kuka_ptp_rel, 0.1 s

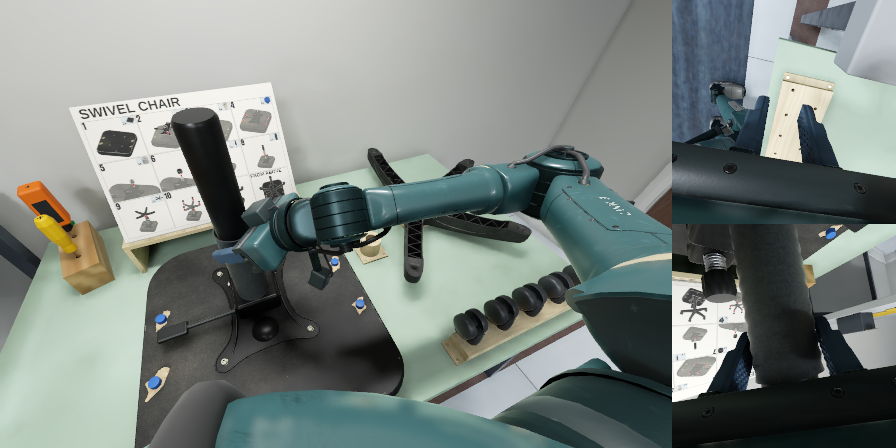R joints 73 43 -85 129 -147 51 53, 447 0 263, 58 61 -53, -73 68 -2, 59. L joints 46 121 -78 131 90 -56 -78, 197 473 160, 0 0 -100, 100 0 0, 30. Torso joints 258. Base. Head -22 44. Camera 105 -31 590, 67 -28 -69, -38 -92 0

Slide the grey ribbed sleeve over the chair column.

R: PTP_REL {A1 -0.13, A2 -0.22, A3 -0.09, A4 -0.23, A5 -0.23, A6 -0.05, A7 0.06}
R: GRIP(56.7)
